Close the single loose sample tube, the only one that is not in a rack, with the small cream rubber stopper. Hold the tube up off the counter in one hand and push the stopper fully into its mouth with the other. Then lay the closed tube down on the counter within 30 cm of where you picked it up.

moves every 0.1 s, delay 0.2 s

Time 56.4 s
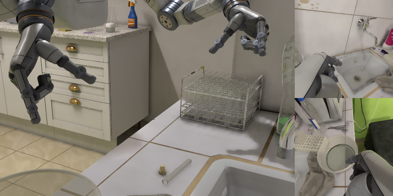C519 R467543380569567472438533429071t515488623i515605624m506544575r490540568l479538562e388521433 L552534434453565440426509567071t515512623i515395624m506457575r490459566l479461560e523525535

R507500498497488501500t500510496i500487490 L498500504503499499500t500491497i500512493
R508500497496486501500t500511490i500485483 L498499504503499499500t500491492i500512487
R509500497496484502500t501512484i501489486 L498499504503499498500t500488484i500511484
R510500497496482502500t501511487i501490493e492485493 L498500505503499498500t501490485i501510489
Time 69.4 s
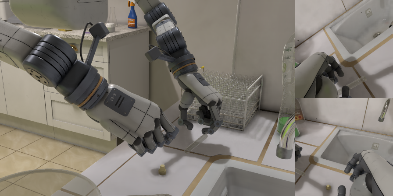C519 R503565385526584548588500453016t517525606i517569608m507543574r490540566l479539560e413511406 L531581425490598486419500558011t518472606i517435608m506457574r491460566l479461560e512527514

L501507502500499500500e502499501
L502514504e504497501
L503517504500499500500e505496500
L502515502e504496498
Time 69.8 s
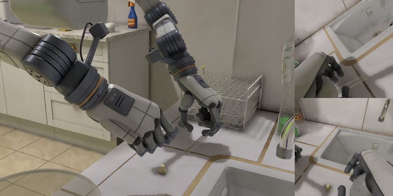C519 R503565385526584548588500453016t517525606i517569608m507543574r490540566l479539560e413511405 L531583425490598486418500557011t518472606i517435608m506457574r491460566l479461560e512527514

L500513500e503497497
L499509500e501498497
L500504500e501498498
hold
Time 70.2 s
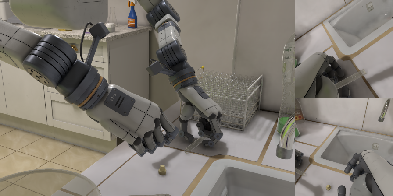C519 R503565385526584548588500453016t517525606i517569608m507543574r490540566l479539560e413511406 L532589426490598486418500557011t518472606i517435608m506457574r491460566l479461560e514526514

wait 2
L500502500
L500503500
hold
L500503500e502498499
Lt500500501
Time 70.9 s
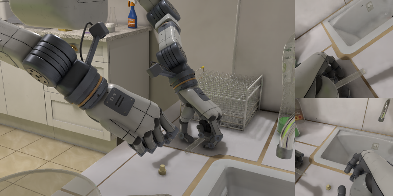C519 R503565385526584548588500453016t517525606i517569608m507543574r490540566l479539560e413511406 L532590426490598485418500557011t518472606i517435608m506457574r491460566l479461560e514525513

hold
Lt500496501i501505500
L500502501
L500501501t500496500i500505500e503498499
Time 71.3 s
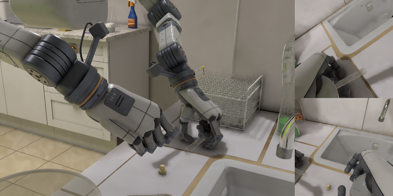C519 R503565385526584548588500453016t517525606i517569608m507543574r490540566l479539560e413511406 L532590426490598485418500557011t517472606i517435608m506457574r491460566l479461560e515524513

Lt500497500i500505500
Li500505500
Lt500498500i501505500
Lt500501500i500501500
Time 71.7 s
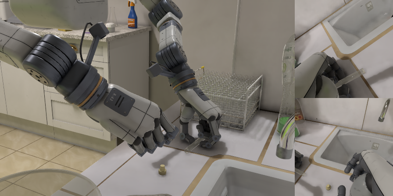C519 R503565385526584548588500453016t517525606i517569608m507543574r490540566l479539560e413511405 L532590426490598486418500557004t517468606i518441608m506457574r491460566l479461560e516524513

Lt500499499i500502499m500500499r499500499l500500499
Lt501496498i501503497m500500497r499500497l500500497
Li501503498
Lt500496499i500504499m500500497r500500497l501500497
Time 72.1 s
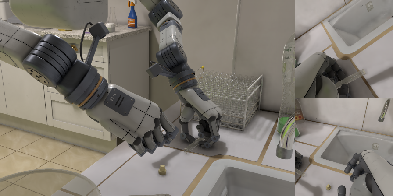C519 R503565385526584548588500453016t517525606i517569608m507543574r490540566l479539560e413511405 L532590426490598486418500557002t517467606i518443608m506457574r490460566l479461560e516524513

Li500504499m500500497r500500497
Lm500500497l501499498
Lm500500497r500500497l500500498
hold
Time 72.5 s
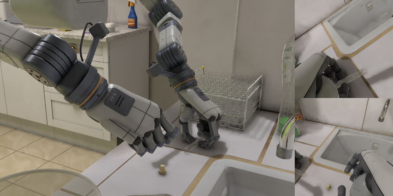C519 R503565385526584548588500453016t517525606i517569608m507543574r490540566l479539560e413511405 L532590426490598486418500557001t518466606i519444608m506457570r490460562l479461556e516524513

Rt500497504i499503505 Lm500500497r500499497l500500498
Rt501488513i498514514
Rt500475517i498527516 Lm500500497r500499498l500499498
Rt498469511i499530508
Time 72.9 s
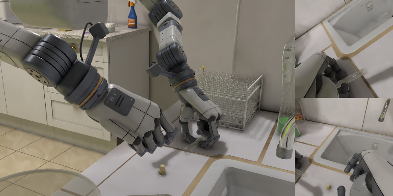C519 R503565385526584548588500453019t517523609i516572612m507543574r490540566l479539560e413511405 L532590426490598486418500557001t518466606i519444608m506457566r490459559l479460553e516524513

Rt499477504
Rt499489500 Lm500499499r500499499l500499499
Rt499495499
hold
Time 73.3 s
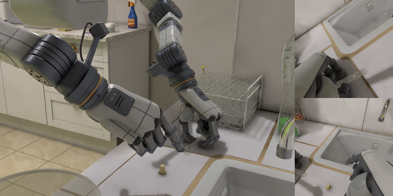C519 R503565385526584548588500453068t516491624i515604624m507543574r490540566l479539560e413511405 L532590426490598486418500557001t518466606i519444608m507457564r490459557l478460552e516524513

Lm500499499r499499499
Rt499506501i500491502 L500500500
Rt499512502i500482502 L500495500
Rt500514501 L501488500
Rt500511501i500489500 L501479499t500496498i501506498
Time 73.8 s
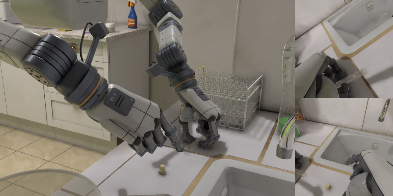C519 R503565385526584548588500453066t515490624i515599625m507543574r490540566l479539560e413511405 L532590426490598486418500557001t518466606i519444608m506455563r489457556l478459551e516524513

Ri500490500 L502475500
Ri500489500 L503474501497500498500
Rt500501498i500489500 L505475501492500496500
Rt500506499i500488500 L507477501488501494500
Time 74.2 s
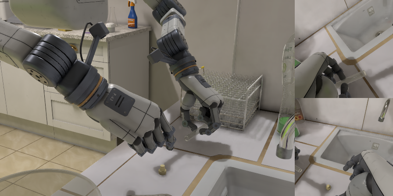C519 R503565385526584548588500453043t515505626i515582626m507543574r490540566l479539560e413511405 L532581426491598485418501557001t517466606i519445608m506455562r489457556l478459551e519522515

Rt500508499i500494499 L507479502486501492500e507502521
Rt500510500i500495500 L507479502485501491500
Rt500511500 L507479502485501492500
Rt500511500i500498500 L509478502484501492500
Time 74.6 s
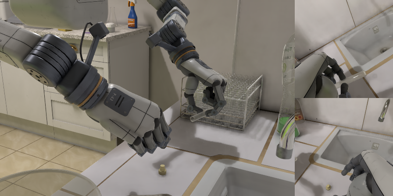C519 R503565385526584548588500453030t515511624i515570625m507543574r490540566l479539560e413511405 L536570426501595467419520556001t517466606i519445608m506455562r489457556l478459551e522523522

Rt500507500i500498500 L509478502484501491500
Rt500503500i500494499m500500499l500500499 L509478501484501491500
Rt500504500i500499500m499500500 L509479501484501492500
Rt500504499i500498499 L510479501484501492500e495507514
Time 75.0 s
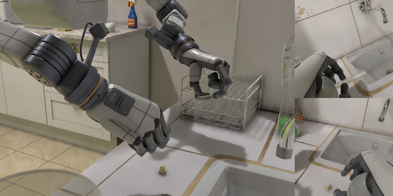C519 R503565385526584548588500453018t515522625i515567626m507543574r490540566l479539560e413511406 L540560426512584446424543549001t517466606i519445608m506455562r489457556l478459551e522525531

R500501501t500503500i500503500m500500501 L509479501485501491500
R502508502501500500500i500502500l501500501 L509480501485501491500
R504516503 L509481501486501492500
R505521503502500499500 L508484501488501493500
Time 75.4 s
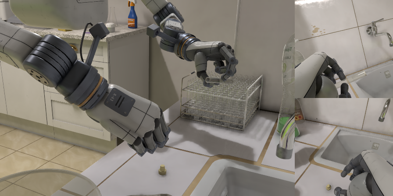C519 R503565385526584548588500453014t515526624i515566625m506543574r490540566l478539559e413511406 L545550426521567429432562538001t517466606i519445608m506455562r489457556l478459551e520529537

R505521503502500498500 L507486501490501494500
R504517503502500499500 L505490500492500495500
R503512502502500499500 L503492500493500496500
R501507501 L501496500
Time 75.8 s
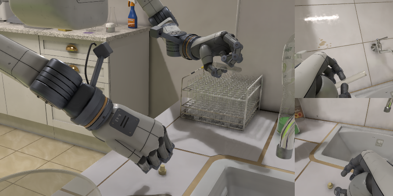C519 R505574387528582551588500453014t515526625i515567625m506543574r490540566l479539560e417517408 L548543426526552418439574528001t517466606i519445608m506455562r489457556l478459551e516532539

L501498500
R500500500
hold
R501501501
R502505504
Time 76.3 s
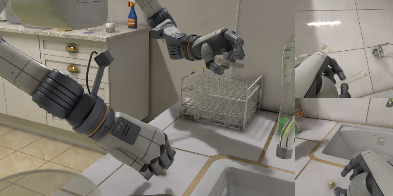C519 R506577387528581552588500453014t515526625i515567625m506543574r490540566l479539560e419519410 L549541426527547416441577524001t517466606i519445608m506455562r489457556l478459551e514533539

R505509508
R506512510
R506513510
R505513509
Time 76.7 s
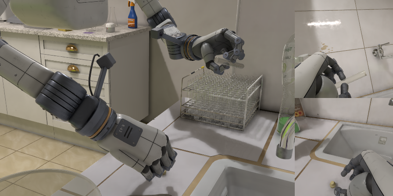C519 R507579389528581552588500453014t515526625i515567625m506543574r490540566l479539560e420520410 L549541426527547416441577524001t517466606i519445608m506455562r489457556l478459551e514533539

R503511507
R502510505
R502508503
R501505502
